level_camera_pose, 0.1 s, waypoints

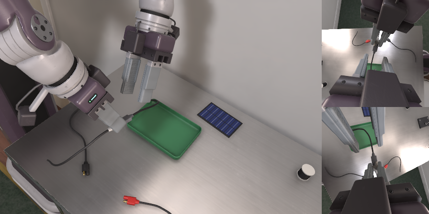R -61 417 317, 48 87 6, 64 -31 -71, 16. L -21 390 373, -19 82 -54, -71 26 65, 42. Camera 1427, 6 76 65, 100 -7 0
R485604329548587506564469429016 L495597343481582446429526565042

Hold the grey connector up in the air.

R485604329549587506565469430000 L493601340478581445434529570042
